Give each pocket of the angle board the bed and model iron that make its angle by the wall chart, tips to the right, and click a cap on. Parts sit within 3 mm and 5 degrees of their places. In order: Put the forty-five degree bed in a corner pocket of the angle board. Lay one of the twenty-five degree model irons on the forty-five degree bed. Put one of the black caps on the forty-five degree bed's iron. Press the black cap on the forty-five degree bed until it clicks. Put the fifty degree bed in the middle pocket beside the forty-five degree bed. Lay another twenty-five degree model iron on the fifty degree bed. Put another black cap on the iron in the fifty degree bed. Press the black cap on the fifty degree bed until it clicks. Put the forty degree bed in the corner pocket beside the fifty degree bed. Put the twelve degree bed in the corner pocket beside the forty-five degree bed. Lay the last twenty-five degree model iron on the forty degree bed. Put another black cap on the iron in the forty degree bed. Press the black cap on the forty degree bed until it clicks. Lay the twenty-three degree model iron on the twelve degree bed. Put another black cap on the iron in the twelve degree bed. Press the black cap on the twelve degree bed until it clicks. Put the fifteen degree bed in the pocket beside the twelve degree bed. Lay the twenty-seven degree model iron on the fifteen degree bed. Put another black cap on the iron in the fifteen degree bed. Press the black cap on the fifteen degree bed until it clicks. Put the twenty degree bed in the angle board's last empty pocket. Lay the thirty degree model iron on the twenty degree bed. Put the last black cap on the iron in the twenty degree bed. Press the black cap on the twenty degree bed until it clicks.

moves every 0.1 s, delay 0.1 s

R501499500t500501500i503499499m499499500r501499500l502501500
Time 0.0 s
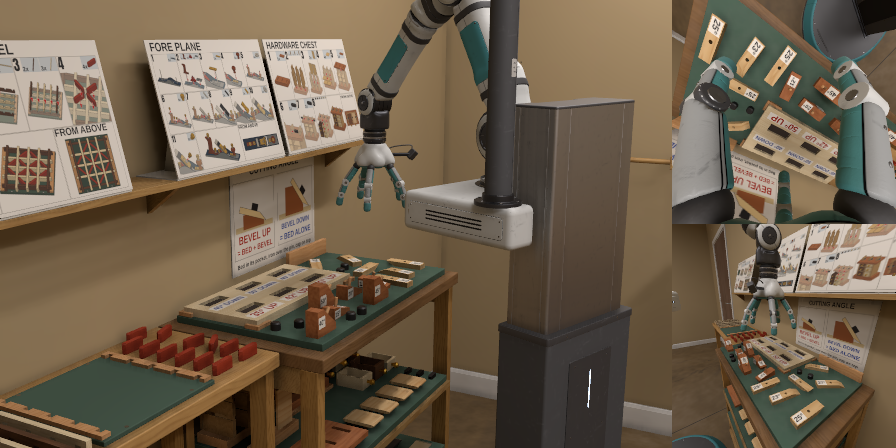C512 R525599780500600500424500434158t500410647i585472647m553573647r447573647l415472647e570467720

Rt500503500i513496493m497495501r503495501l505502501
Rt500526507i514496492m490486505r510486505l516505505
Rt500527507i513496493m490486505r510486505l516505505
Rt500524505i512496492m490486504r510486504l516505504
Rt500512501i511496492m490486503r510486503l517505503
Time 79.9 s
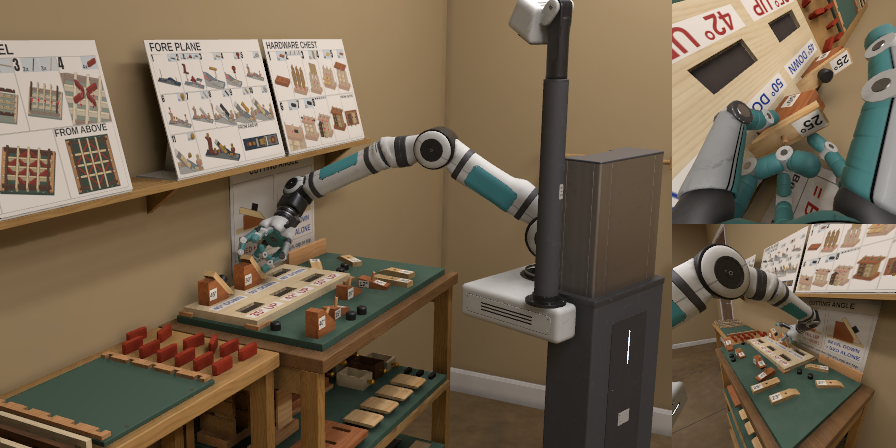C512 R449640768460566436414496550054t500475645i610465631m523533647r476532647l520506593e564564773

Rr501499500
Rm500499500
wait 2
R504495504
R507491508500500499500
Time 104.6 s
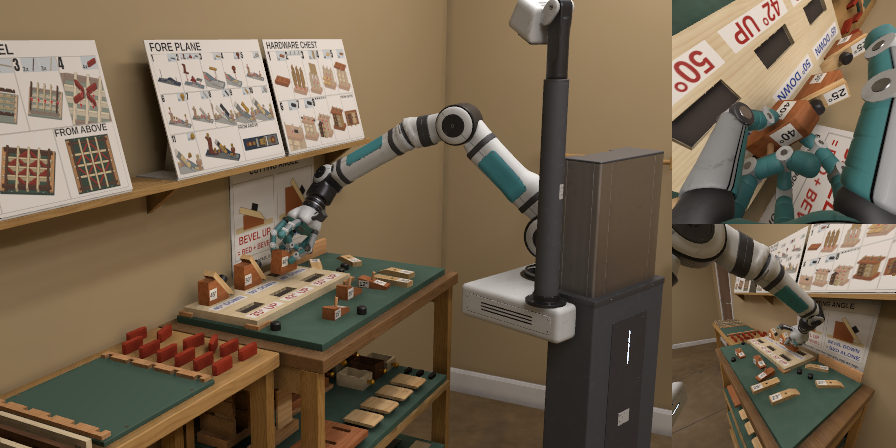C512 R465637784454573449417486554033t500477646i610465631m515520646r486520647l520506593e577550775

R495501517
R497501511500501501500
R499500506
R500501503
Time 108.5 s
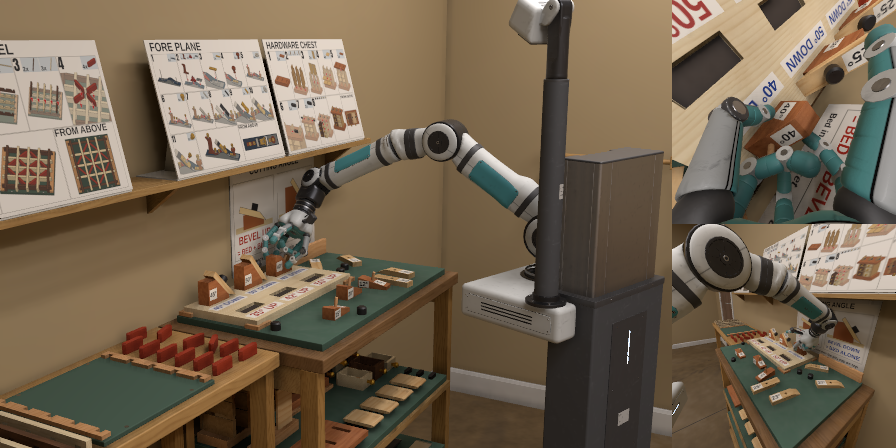C512 R461643794461576449417493555045t500470647i610465631m519525646r482525646l520506593e571560780

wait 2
R504494503
R506489507
R507487508
R507489508500501500500
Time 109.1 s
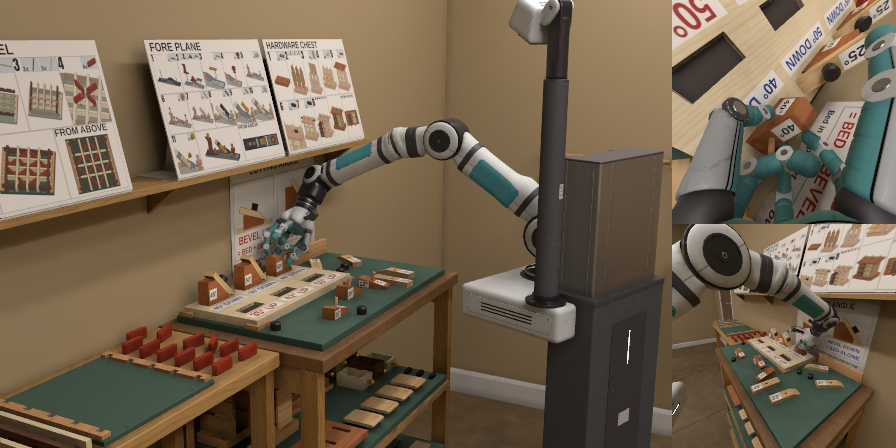C512 R462641796460576449417493555045t500470647i610465631m518525646r482525646l520506593e572559781

R511492510499504499500
R517494512499509498500
R523495515499514496500
R528496515499517495500
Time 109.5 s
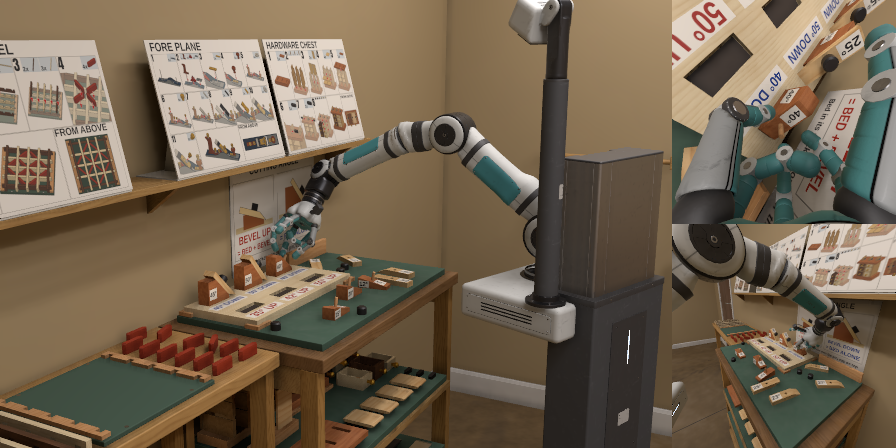C512 R467638800457577452422496563045t500470647i610465631m518525646r482525646l520506593e575555781

R533498507499519492500
R537500497499520489500
R540501484500521486500
R542502475501521485500
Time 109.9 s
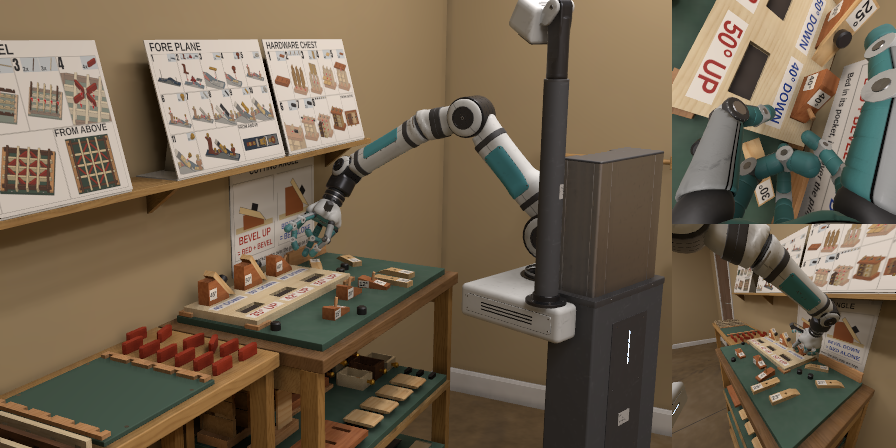C512 R481638802456582464443506582045t500470647i610465631m518525646r482525646l520506593e586545777

R542502470502521484500
R541502468502520484500
R541501469503521485500
R540501471505523486500
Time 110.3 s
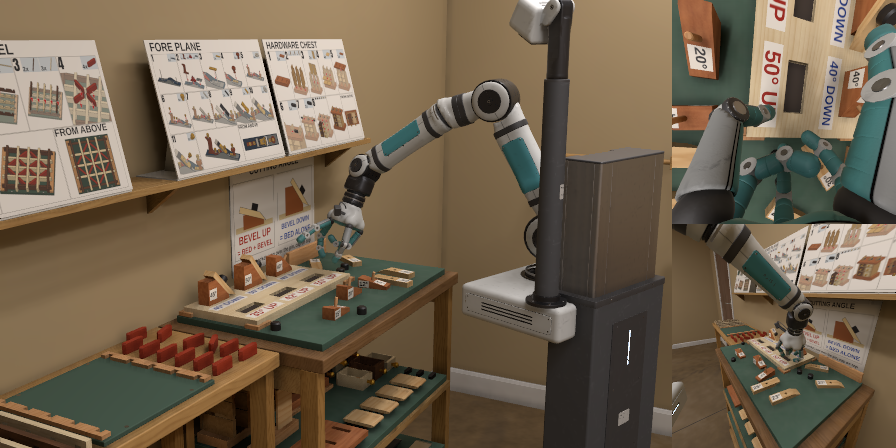C512 R499640790466592478473513596045t500470647i610465631m518525646r482525646l520506593e599534765

R538499474506524487500
R535498479506524489500
R528498486506524491500
R520498491505522492500
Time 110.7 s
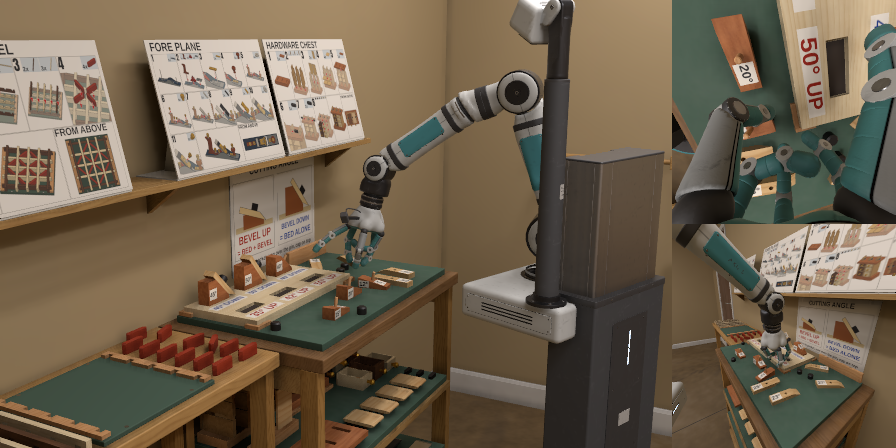C512 R515640781478597497510505599045t500470647i610465631m518525646r482525646l520506593e611528755

R512499496504519494500
R507500499504515496500
R505501500503511497500
R503502500502507498500
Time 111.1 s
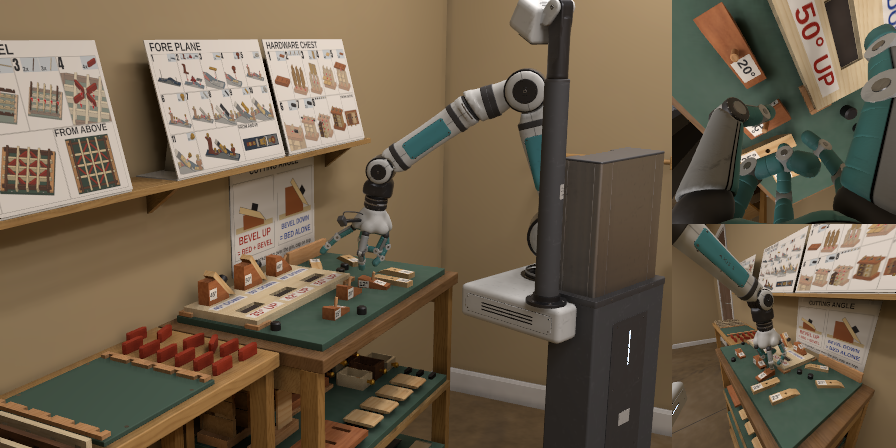C512 R520640779486599508535497594045t500470647i610465631m518525646r482525646l520506593e614527752

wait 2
R502499500500500500500
hold
R501499500t500494500m496495500r504495500
hold
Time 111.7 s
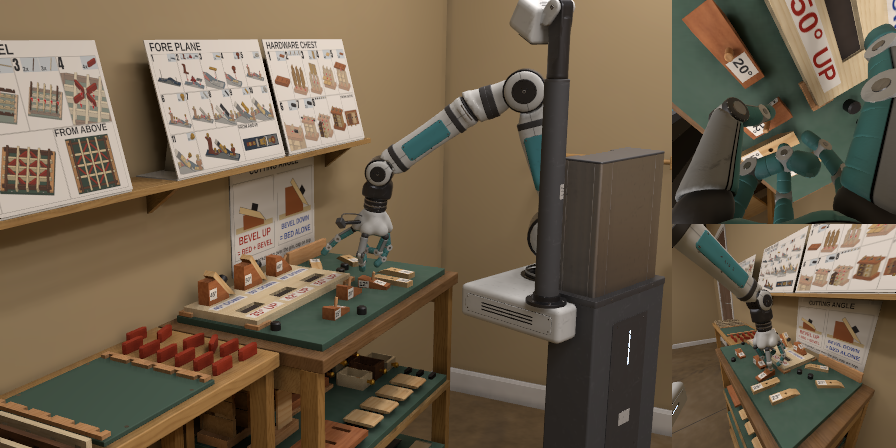C512 R520641779487599510539496592045t500470647i610465631m518525646r482525646l520506593e613527752

hold
hold
hold
hold
hold
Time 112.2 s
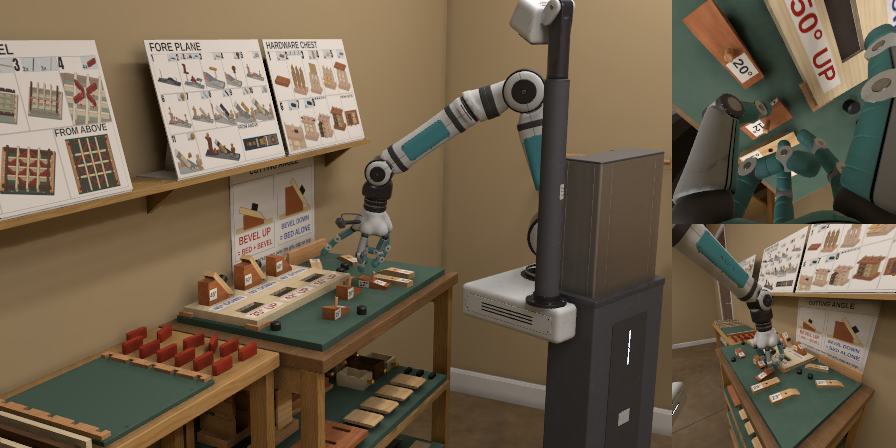C512 R520641779487599510539496592041t500464647i610465631m515520646r486520646l520506593e613527752

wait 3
R502505501
R502512501
R501517501500501499500
R501518500
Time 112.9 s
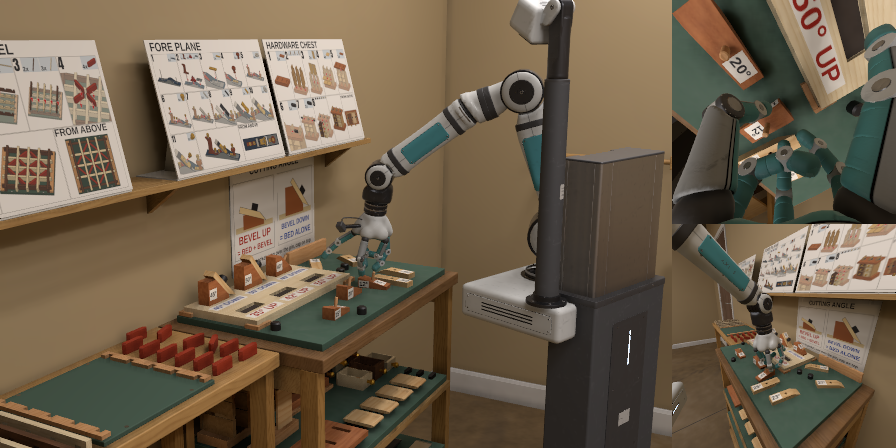C512 R520644780488599510539496592041t500464647i610465631m515520646r486520646l520506593e612528752

R500515498
R501509497
R501503498
hold
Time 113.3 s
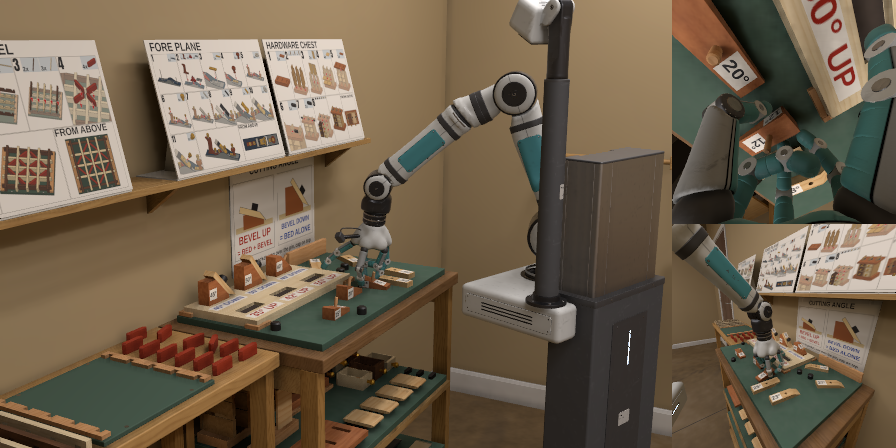C512 R520650779489599510540495592041t500464647i610465631m515520646r486520646l520506593e608529753

R501499500
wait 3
Rt500514500
hold
Rm500500501
Rt500506499
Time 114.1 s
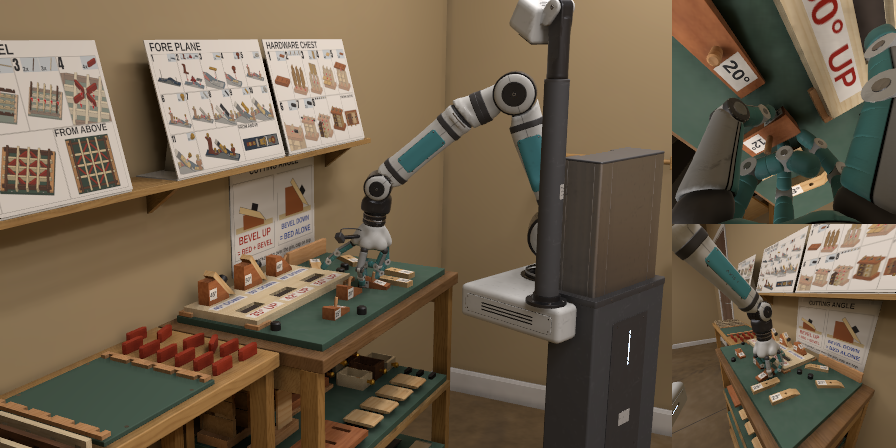C512 R520650779488599510540495592035t500473647i610465631m515520646r486520646l520506593e608529753

Rt500507498r499499500
Rt500509497m499497500
Rt500510497m499496499r499497500
Rt500510496m499494498r499495499
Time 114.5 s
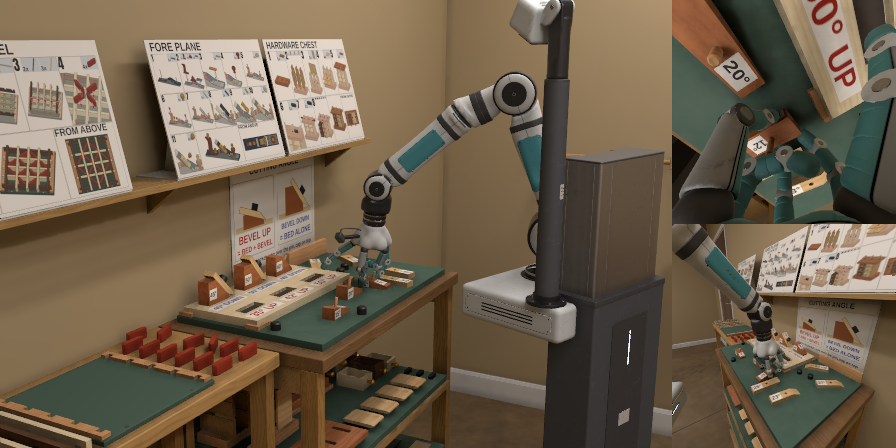C512 R520650779488599510540495592034t500477647i610465631m515522647r486521647l520506593e608529753

Rm499492497r500493498
Rt500508495m499490496r500492497
hold
hold
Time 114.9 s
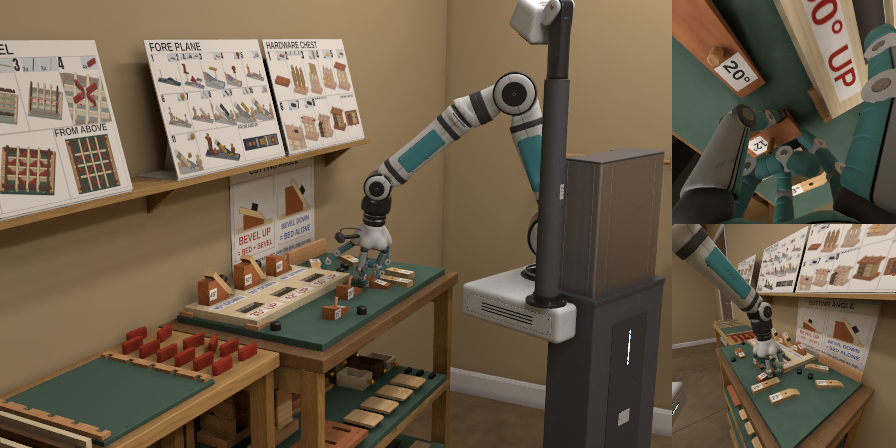C512 R520650779488599510540495592033t500477647i610465631m514521647r485521647l520506593e608529753

R501496500
R501492500
R501488500
R501487500
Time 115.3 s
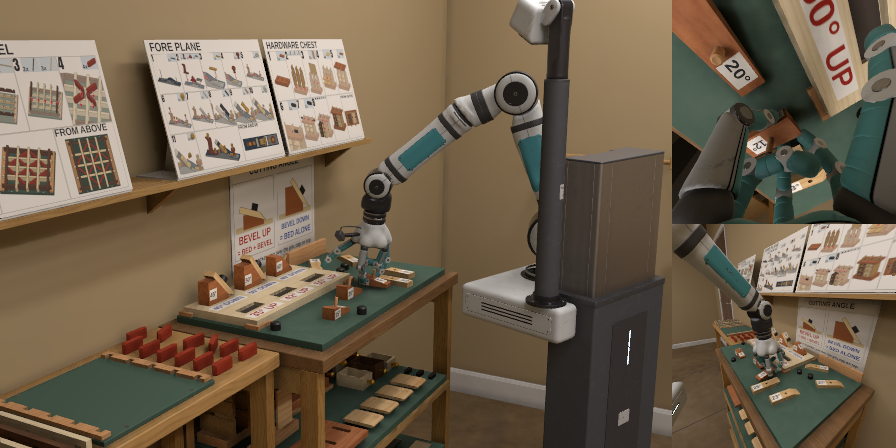C512 R520648779489599510540495592033t500477647i610465631m514520647r485520647l520506593e609528753

R501488500
R501490500
R501494500
R501497500
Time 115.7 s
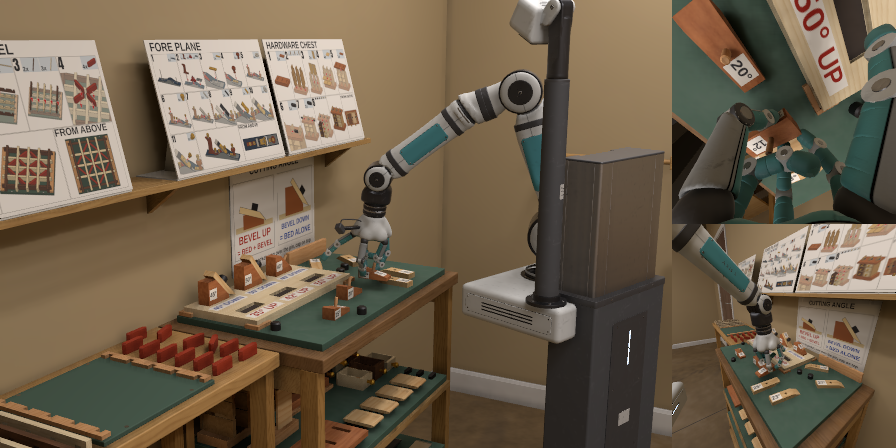C512 R520644779488599510540495592033t500477647i610465631m514520647r485520647l520506593e611528752

hold
hold
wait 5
R496496497500497500500
R490492493500494500500
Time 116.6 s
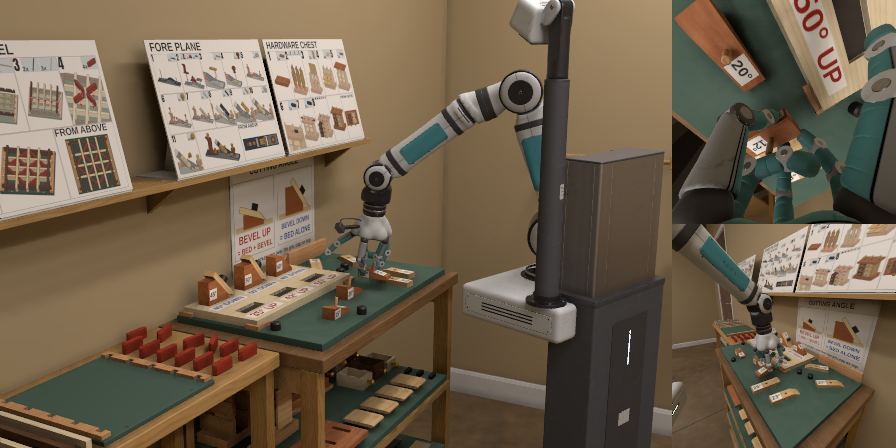C512 R520644779488599510539495592033t500477647i610465631m514520647r485520647l520506593e611528752

R482486487500489500500
R475481481499485499500
R468481475499480499500
R463484470500477500500
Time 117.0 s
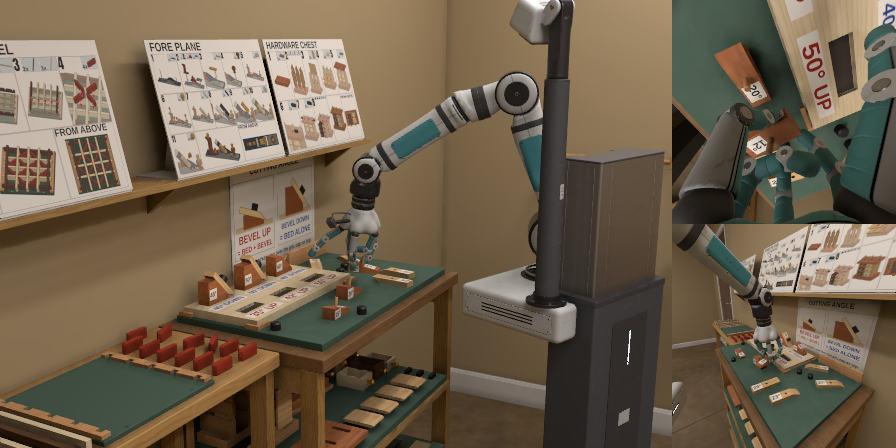C512 R511637772488599507522495598033t500477647i610465631m514520647r485520647l520506593e608528752

R461489466500476501500
R462494464500477501500
R462499463500477502500
R462501463501477502500
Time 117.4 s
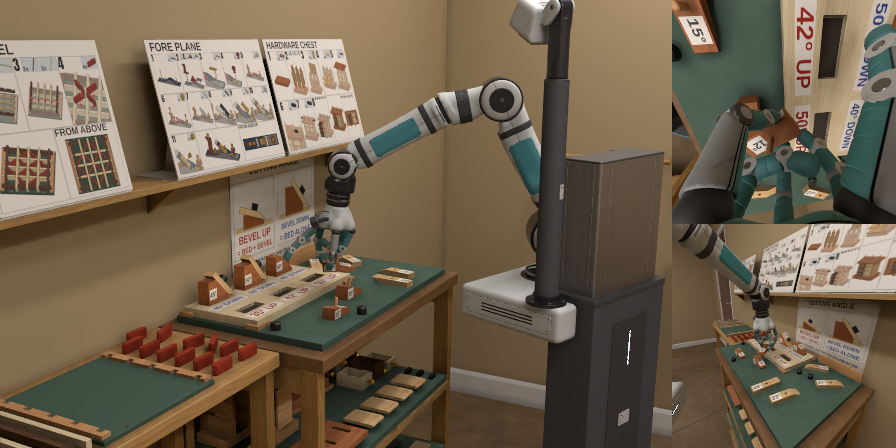C512 R494634757486599503487495599033t500477647i610465631m514520647r485520647l520506593e598532750

R463503463501477503500
R463503463501478503500
R462503463501478503500
R461504464501478503500
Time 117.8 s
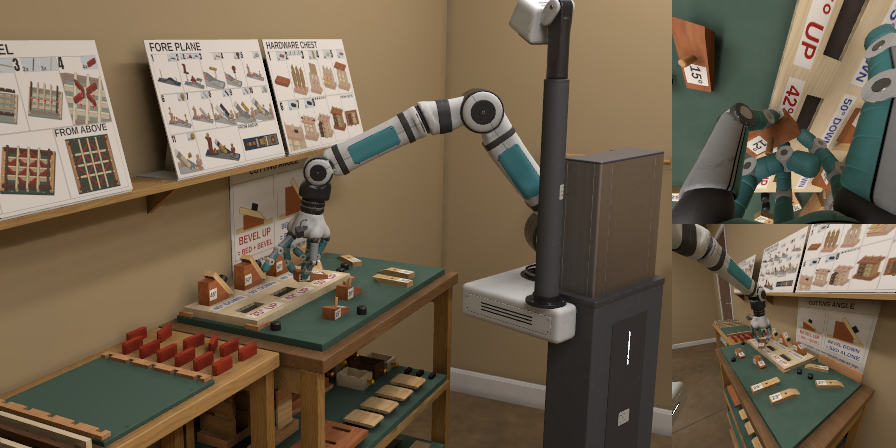C512 R477636741483598500455492589033t500477647i610465631m514520647r485520647l520506593e586538746

R462506464501477503500
R463506465501477503500
R464507467501479503500
R467508470501481504500
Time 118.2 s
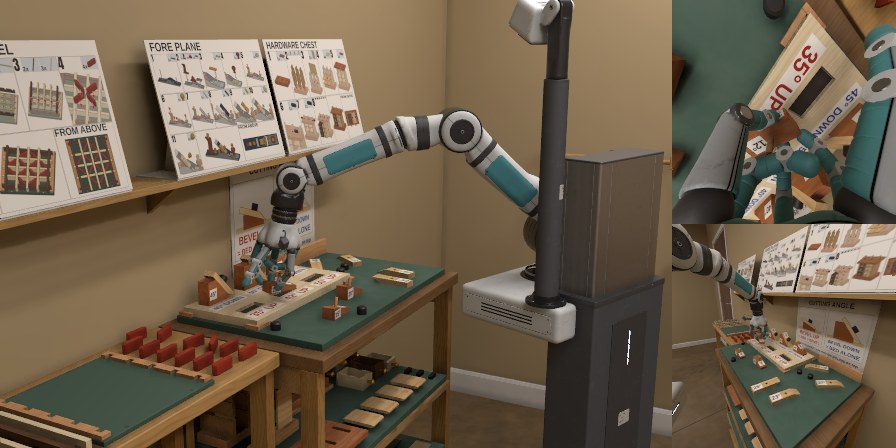C512 R460639725480598496428489569033t500477647i610465631m514520647r485520647l520506593e573549740

R473507474501484504500
R481505481501488503500
R488504488501491502500
R492503492501494501500
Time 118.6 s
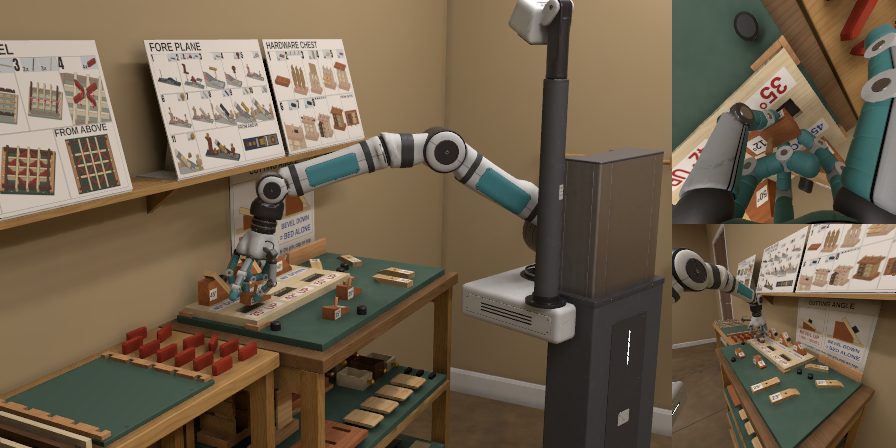C512 R449642715478597493416485552033t500477647i610465631m514520647r485520647l520506593e563560736

R495501495500497501500
R498500497
hold
R502500500
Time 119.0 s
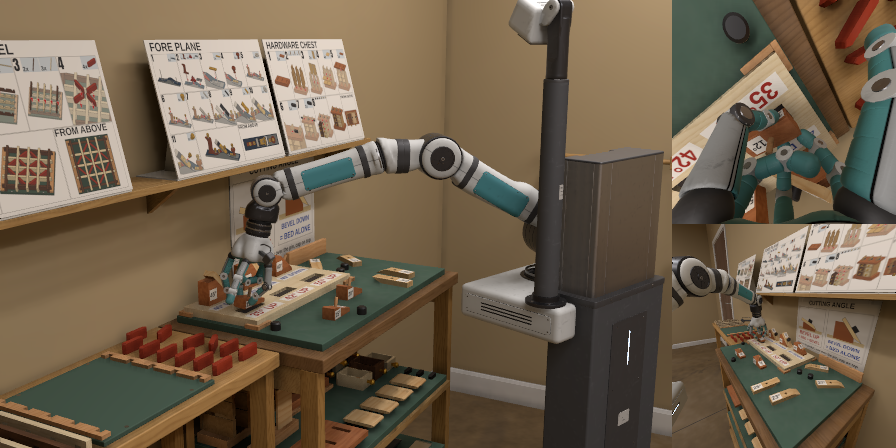C512 R447643713478597492414484548033t500477647i610465631m514520647r485520647l520506593e561564735

hold
hold
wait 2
R501500500500499501500
R501501500
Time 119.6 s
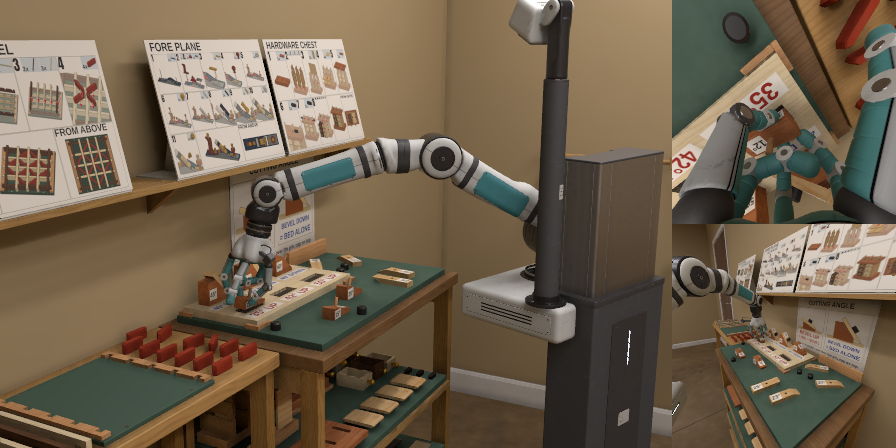C512 R447643713478597492414484548033t500477647i610465631m514520647r485520647l520506593e561564735

R501502500500499501500
R501502500
R503501501
R504500501
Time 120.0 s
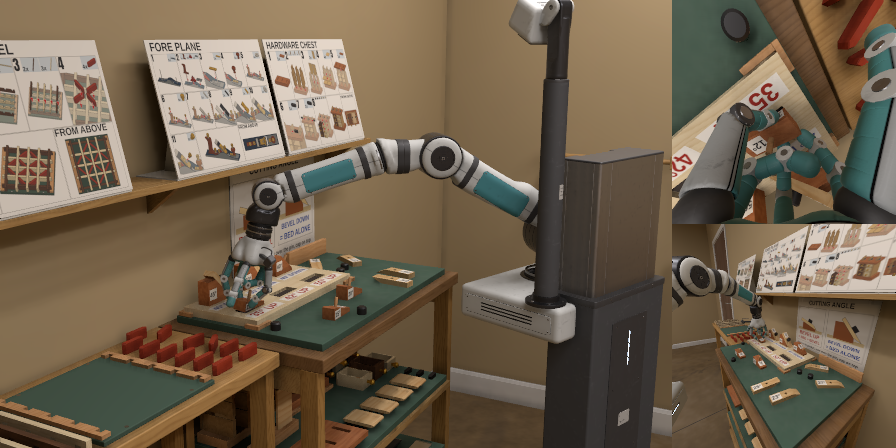C512 R447645713477597492413483547033t500477647i610465631m514520647r485520647l520506593e561563735

R503500501
R502501500
R500502500500500498500
R499503500500500495500
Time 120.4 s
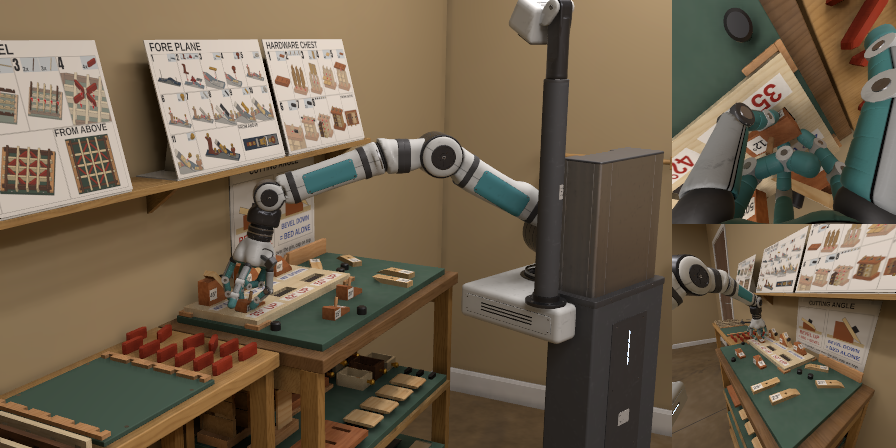C512 R448646714477597492413483547033t500477647i610465631m515520647r485520647l520506593e561563735

R498504500500500493500
R499503500499500493500
R500501500t500501500m500499500r501500500
R501500500500500499500t500502500
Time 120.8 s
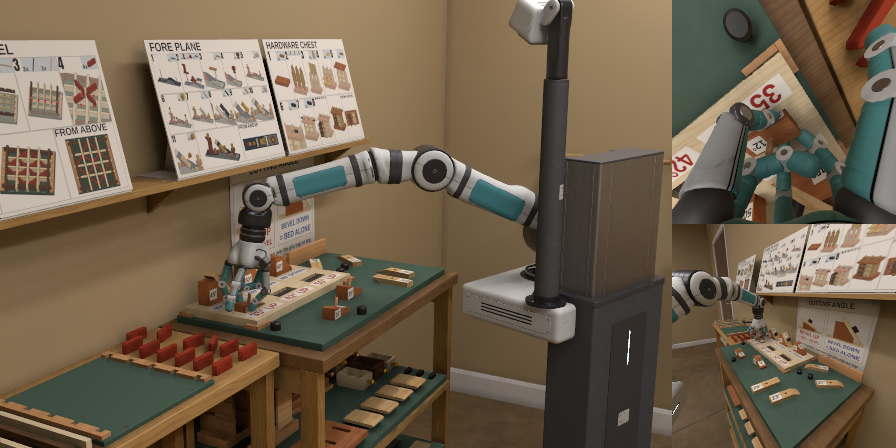C512 R447647714486599491412492547033t500477646i610465631m514520647r485520647l520506593e556571735

Rt500503500r502499500
Rt500505500m500497499
Rt500493500m503502499r498503500
Rt500489498m505505499r495506499
Rt500491497
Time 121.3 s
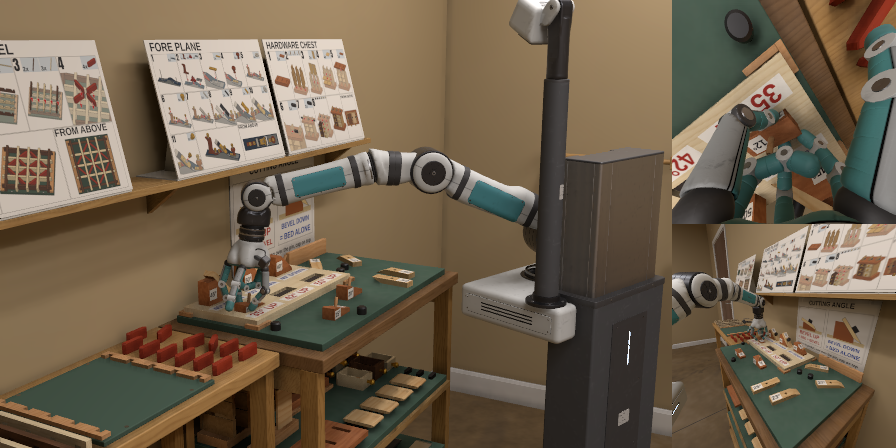C512 R447647714487599491412492547034t500476648i610465631m515522647r486522647l520506593e555572735

Rt500491496m503505500r497504500
Rt500489499m500501501r500500501
Rt500493501m498499501r502498501
Rt500501503r503496501
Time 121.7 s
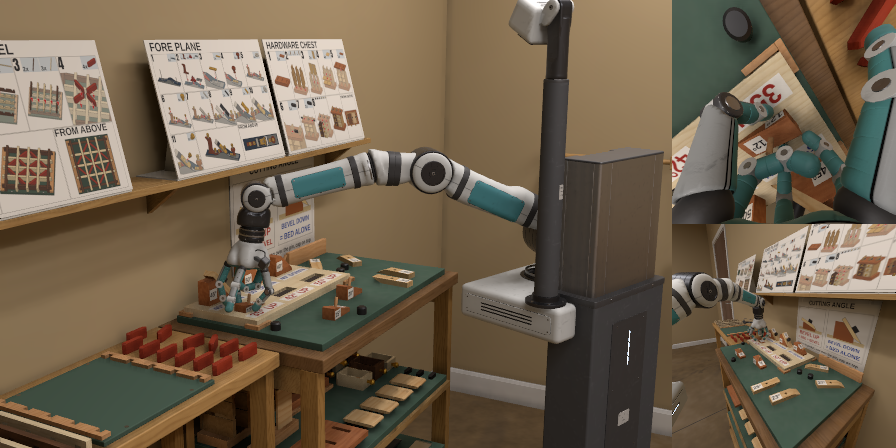C512 R447647714487599491412492547051t500465643i610465631m519527647r482526647l520506593e555572735

Rt500506503r504495500
Rt500510502
Rt500511502r500500499
R501501500500500500500t500511501r498502500
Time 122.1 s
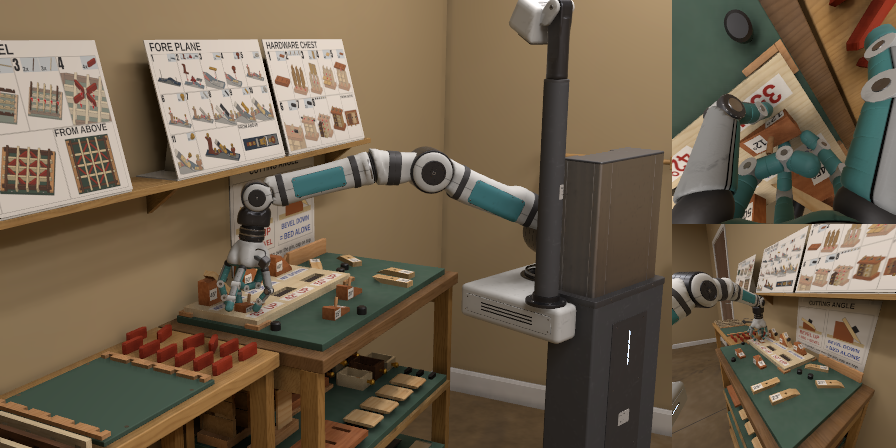C512 R447647713487599491412492547044t500466647i610465631m517525647r485522647l520506593e556572735

Rt500509501
Rt500502500
Rt500493499
R500500501t500491497
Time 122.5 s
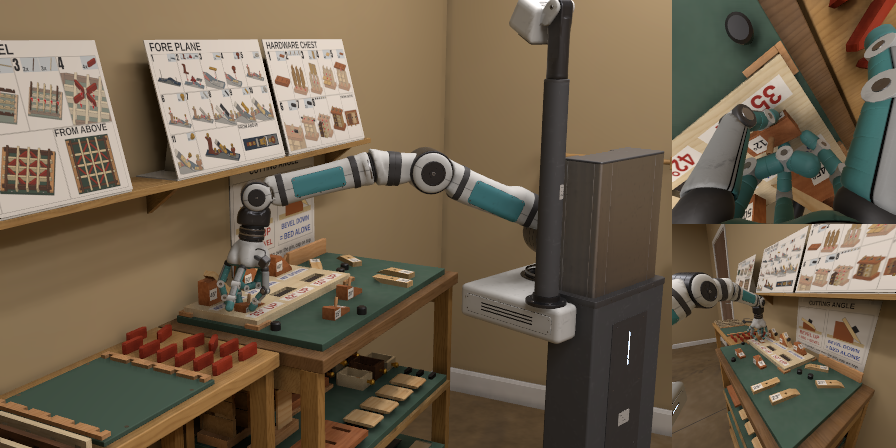C512 R447647713487599491412493547039t500477648i610465631m517525647r484524647l520506593e555572735

R501494502t500491497
R503487503t500491497
R507483505501498500500t500495500
R513483509501494500500t500500502
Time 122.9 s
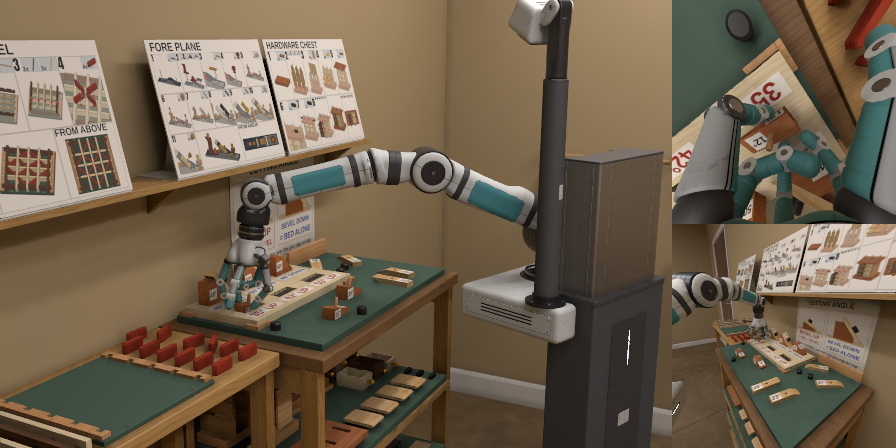C512 R447645714487599491412492547045t500467644i610465631m517525647r483524647l520506593e556571735

R521484516501490500500t500503503m501500500r499501500
R529483523502487500500t500504502
R534484527503484500500m501500499
R537485529503482500500
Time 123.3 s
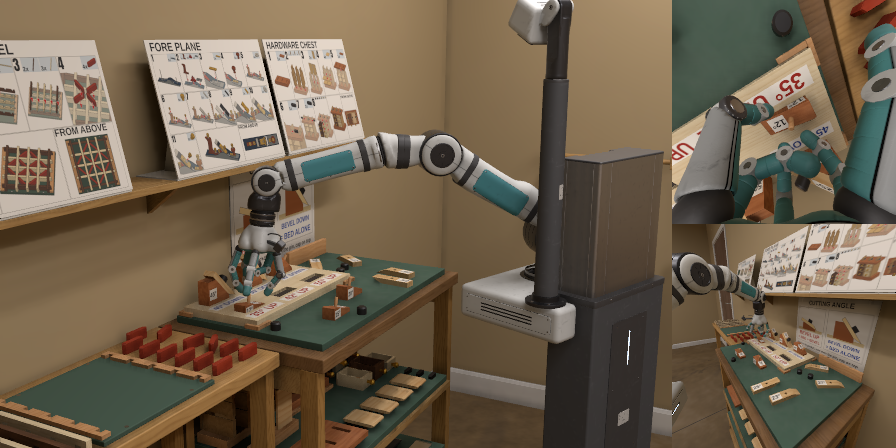C512 R455638721488599491407491535046t500468647i610465631m518525647r483524647l520506593e563560738

R539489530503481499500t500501500
R540492531503482499500
R540495531503482499500
R540497532503482498500
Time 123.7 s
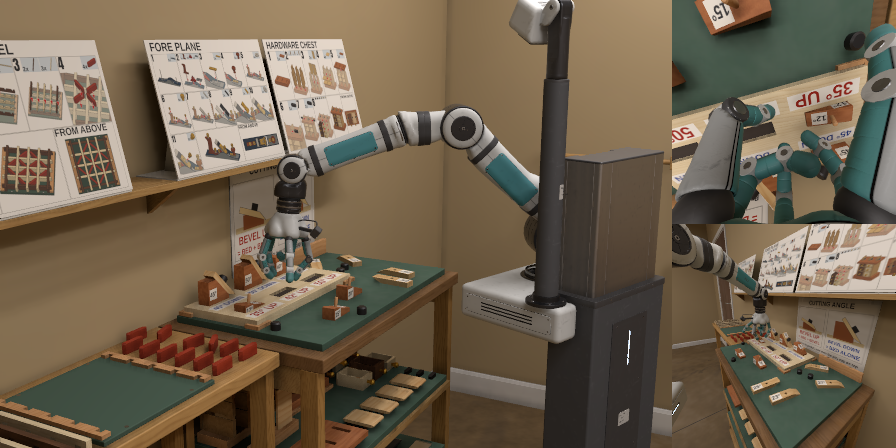C512 R470634734490599493401490508045t500469647i610465631m518525646r483525647l520506593e576546744

R541499532503482498500
R541501532502481498500
R541502532502481499500
R541503532502482499500
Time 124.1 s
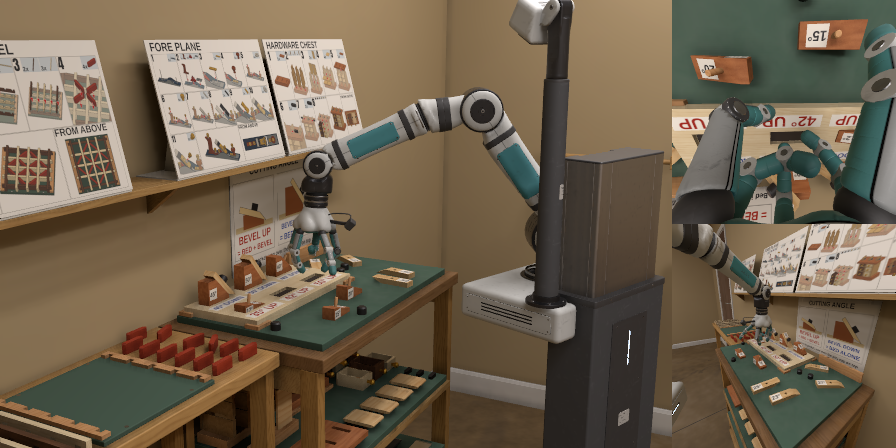C512 R487634747493600494402492480045t500469647i610465631m518525646r483525647l520506593e588537748

R541504531502482498500
R541505531502482498500
R540507532502482498500
R540509532502482498500
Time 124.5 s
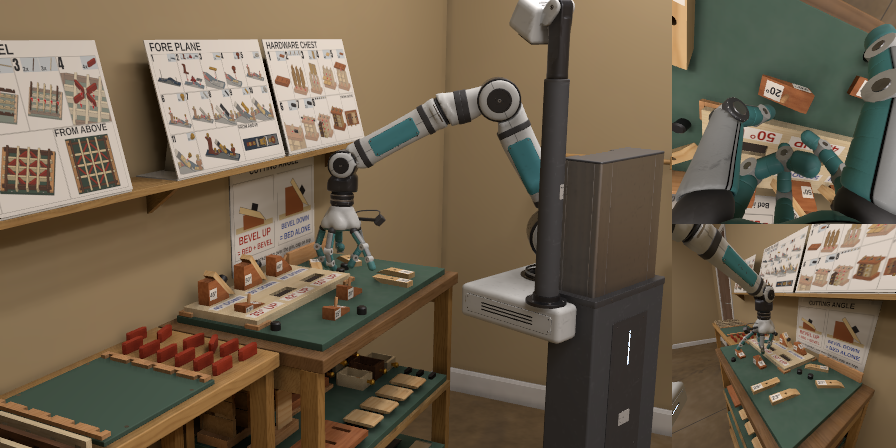C512 R504636761496600495411494454045t500469647i610465631m518525646r483525647l520506593e599532752

R539511531502481498500
R538512530501481499500
R535513528501483499500
R532514525501485498500
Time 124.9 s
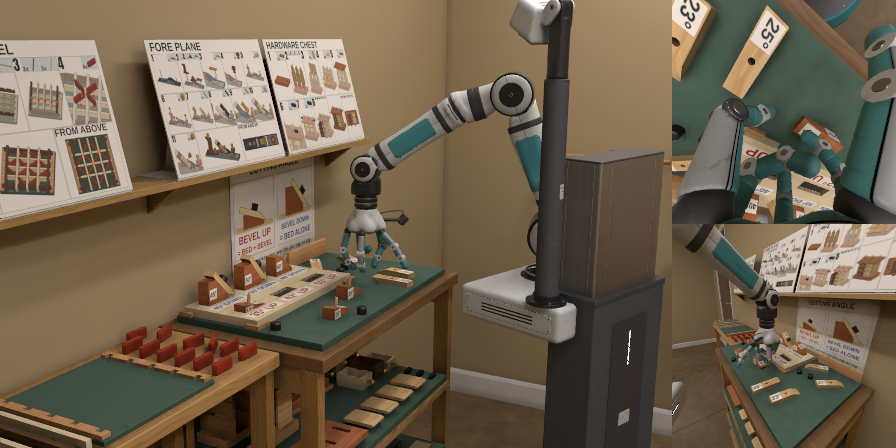C512 R521641775499600496427497432045t500469647i610465631m518525646r483525647l520506593e607529754

R526512520501487499500
R519510516501490499500
R513507511500493499500
R509505507500496499500
